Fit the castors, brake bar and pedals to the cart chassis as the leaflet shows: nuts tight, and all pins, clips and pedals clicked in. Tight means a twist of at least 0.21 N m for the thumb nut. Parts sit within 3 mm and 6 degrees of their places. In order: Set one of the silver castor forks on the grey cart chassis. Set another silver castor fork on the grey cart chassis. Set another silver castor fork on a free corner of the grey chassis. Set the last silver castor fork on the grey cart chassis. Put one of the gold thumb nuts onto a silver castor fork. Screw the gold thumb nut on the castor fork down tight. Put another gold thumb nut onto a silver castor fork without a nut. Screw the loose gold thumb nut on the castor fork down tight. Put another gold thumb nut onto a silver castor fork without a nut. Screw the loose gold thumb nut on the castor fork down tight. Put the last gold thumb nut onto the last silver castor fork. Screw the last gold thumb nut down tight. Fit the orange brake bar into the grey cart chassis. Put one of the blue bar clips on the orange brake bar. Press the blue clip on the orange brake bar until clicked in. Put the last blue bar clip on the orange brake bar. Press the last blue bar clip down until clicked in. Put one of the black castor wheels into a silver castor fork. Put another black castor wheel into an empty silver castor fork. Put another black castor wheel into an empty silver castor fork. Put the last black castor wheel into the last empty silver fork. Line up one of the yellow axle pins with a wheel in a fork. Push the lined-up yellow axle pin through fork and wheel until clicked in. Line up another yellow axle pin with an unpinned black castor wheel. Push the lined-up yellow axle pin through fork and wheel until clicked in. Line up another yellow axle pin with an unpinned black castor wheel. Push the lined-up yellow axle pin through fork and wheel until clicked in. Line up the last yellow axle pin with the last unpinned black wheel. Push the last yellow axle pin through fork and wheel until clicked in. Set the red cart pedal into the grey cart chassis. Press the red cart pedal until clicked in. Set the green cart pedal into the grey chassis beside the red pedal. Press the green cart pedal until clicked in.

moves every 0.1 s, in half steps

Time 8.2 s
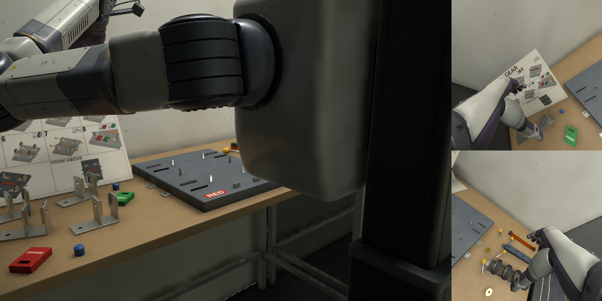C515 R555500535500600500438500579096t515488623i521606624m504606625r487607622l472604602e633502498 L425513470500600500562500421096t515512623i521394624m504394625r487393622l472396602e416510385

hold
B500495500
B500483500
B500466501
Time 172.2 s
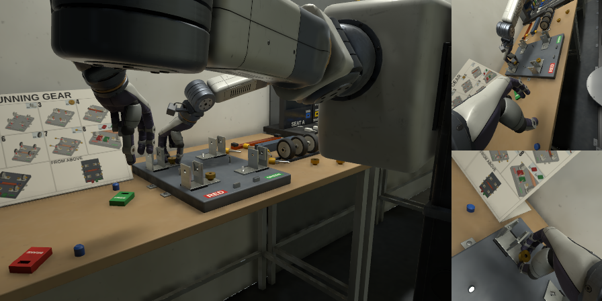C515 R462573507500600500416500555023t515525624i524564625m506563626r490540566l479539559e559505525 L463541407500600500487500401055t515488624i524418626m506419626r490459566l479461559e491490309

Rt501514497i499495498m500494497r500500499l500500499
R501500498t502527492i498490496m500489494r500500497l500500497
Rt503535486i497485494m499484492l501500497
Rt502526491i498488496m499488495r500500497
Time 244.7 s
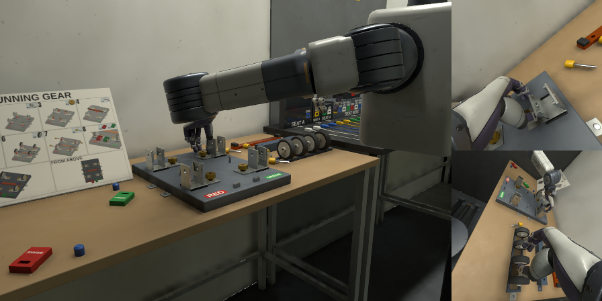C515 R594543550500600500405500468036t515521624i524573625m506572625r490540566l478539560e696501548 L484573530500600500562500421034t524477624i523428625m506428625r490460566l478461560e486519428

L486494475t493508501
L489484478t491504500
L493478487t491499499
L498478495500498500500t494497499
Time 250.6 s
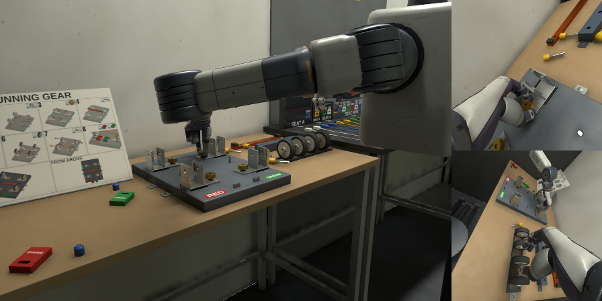C515 R594543550500600500405500468036t515521624i524573625m506572625r490540566l478539560e696501548 L486573525500600500527500404018t517470624i524438625m506435625r490457556l478458551e483517419

Lt500502500i500498500m500498500
L496498503t500504500i500496500m500496500
Lt498507499i500492500m500492499r500502502l500501502
L499500502i499492500m500495500r500501504l500501503
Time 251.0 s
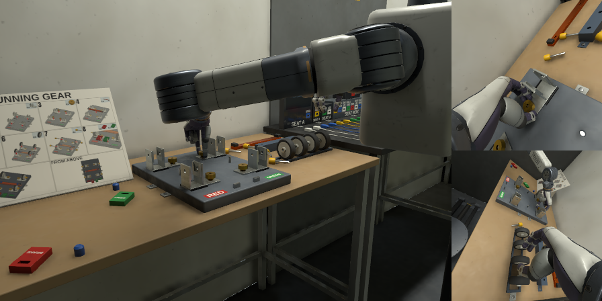C515 R594543550500600500405500468036t515521624i524573625m506572625r490540566l478539560e696501548 L485573525500600500526500403028t517476624i524434625m506431625r490457556l478458551e483517420

Lt497504500i499496501r500502507l501502506
Lt499500501l501501503
Lr500501503
Li500499500r500500502l500500502
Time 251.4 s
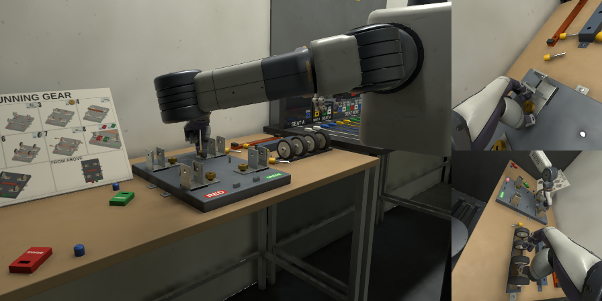C515 R594543550500600500405500468036t515521624i524573625m506572625r490540566l478539560e696501548 L485573526500600500526500403035t515478625i524429626m506428625r490459563l478460556e483517420

Lt500499500i500499500r500500502
Lr500500502
L500500500500492500500r500500502l500500502
L501500498500482500500
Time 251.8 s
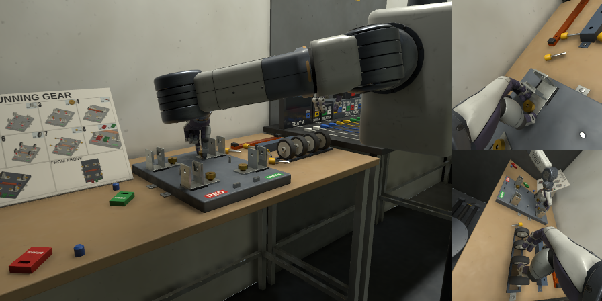C515 R594543550500600500405500468036t515521624i524573625m506572625r490540566l478539560e696501548 L485573525500600500529500404034t515478625i524428626m506429625r490459565l478460558e483517420

L501500498500464500500r500501501
L500500500500446500500l501501501
L499500502500430500500
L500500500500420500500e513504543
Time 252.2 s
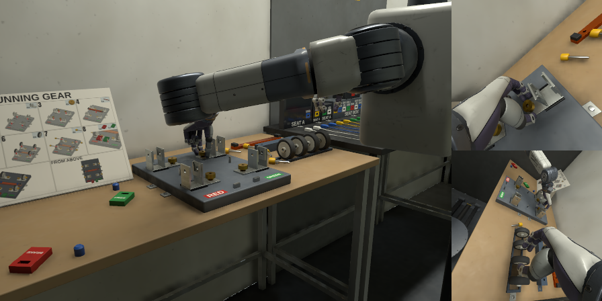C515 R594543550500600500405500468036t515521624i524573625m506572625r490540566l478539560e696501548 L485573525501600500562499422034t515478625i524428626m506429625r490460566l479461560e484519423

L502500501500420500500
L499500502499422502500
L499500502499438502500
L500500500499458502500
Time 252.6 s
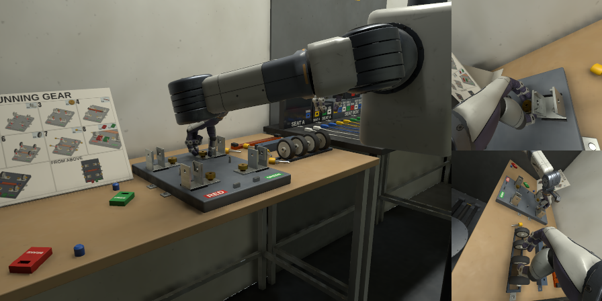C515 R594543550500600500405500468036t515521624i524573625m506572625r490540566l478539560e696501548 L485573526500600500591500459034t515478625i524428626m506429625r490460566l479461560e488520433

L500500500500476500500
L500500500500486500500
L500500500498492499500
hold
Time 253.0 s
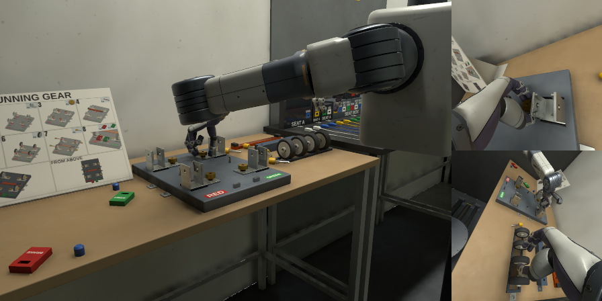C515 R594543550500600500405500468036t515521624i524573625m506572625r490540566l478539560e696501548 L485573525500600500595500467034t515478625i524428626m506429625r490460566l479461560e490521436

hold
Lt500494500i500506500m500504501
hold
Lt500494500i500506500m500505500
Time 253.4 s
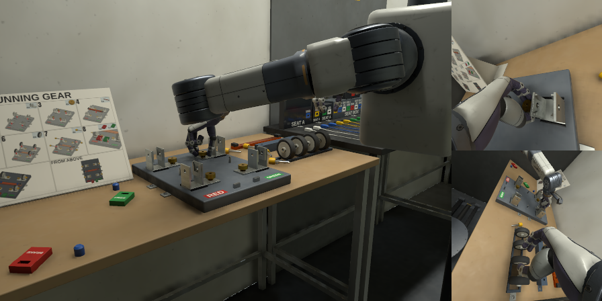C515 R594543550500600500405500468036t515521624i524573625m506572625r490540566l478539560e696501548 L485573525501600500595499467026t515474625i524434626m506432626r490460566l479461560e490521436

Lt500499500i500506500m500506500
Li500506500m500506500
Li500506500m500501500
Lt500489498i499504499m500504498
Lt502476492i498508496m500509495r500499498l500500498
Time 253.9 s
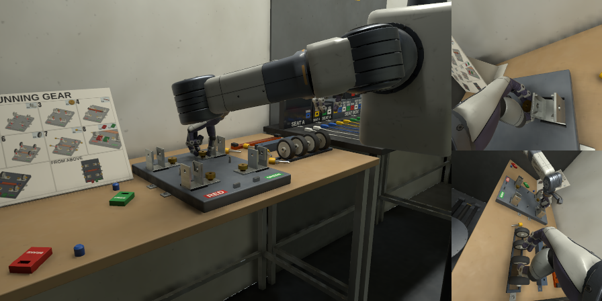C515 R594543550500600500405500468036t515521624i524573625m506572625r490540566l478539560e696501548 L485573526500600500595499467021t515473625i524438626m506436626r490460566l479461560e490521436

Lt502472490i498510495m500511495r500500497l501500497
Lt502475491i498511496
Lt502475491i498513496m500513495r500500497l501499497
Lr500500497
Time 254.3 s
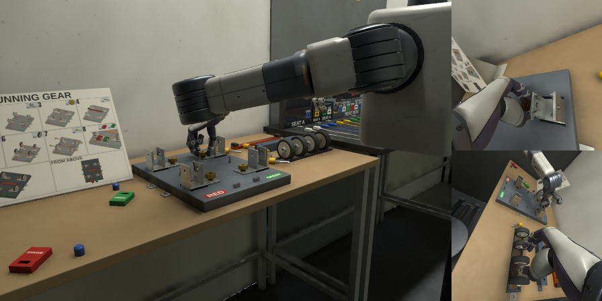C515 R594543550500600500405500468036t515521624i524573625m506572625r490540566l478539560e696501548 L485573526500600500595499467019t516471624i523438625m506435625r490460562l479460556e490521436

Ll500500498
Lt501475491r500500497l500500498
hold
Lr500499497l500499498
L500500500500502500500
L500500500500512500500
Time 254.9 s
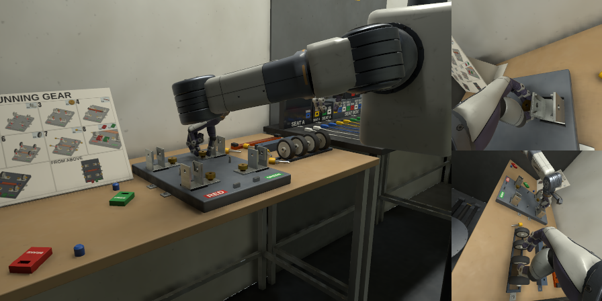C515 R594543550500600500405500468036t515521624i524573625m506572625r490540566l478539560e696501548 L485573526500600500594499467019t516471625i523438625m507436625r490459558l479460553e490521436

L500500500500524500500i498512496r499499499l500499498
L498500499502532501500e486490475
L498500499502534501500
L498498499500532500500t500475491m499512495r500499499
